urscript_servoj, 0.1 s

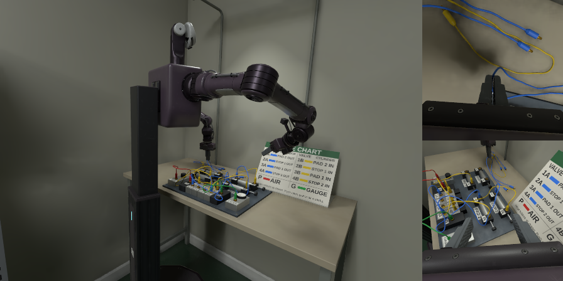R joints 81 92 -99 103 -50 49 20, 399 -315 1130, 10 82 -56, 99 -6 9, 70. L joints 85 57 -121 98 -53 -11 -21, 448 311 943, 9 2 -100, 50 -87 3, 3. Torso joints 910. Base. Camera -381 -991 1339, 54 83 -16, 84 -54 4
servoj([1.4141, 1.6131, -1.7315, 1.7924, -0.8808, 0.8558, 0.3435]) # right
rq_move(94) # right
servoj([1.4881, 0.9990, -2.1033, 1.7145, -0.9201, -0.2007, -0.3687]) # left
rq_move(249) # left
set_torso([0.910])
set_base([0.000, 0.000, 0.0000])

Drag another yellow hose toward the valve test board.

servoj([1.4084, 1.6086, -1.7374, 1.7875, -0.8709, 0.8551, 0.3412]) # right
servoj([1.4368, 0.9985, -2.1453, 1.6381, -0.8468, -0.1621, -0.4324]) # left
rq_move(255) # left
set_torso([0.914])
set_base([0.000, 0.000, 0.0001])
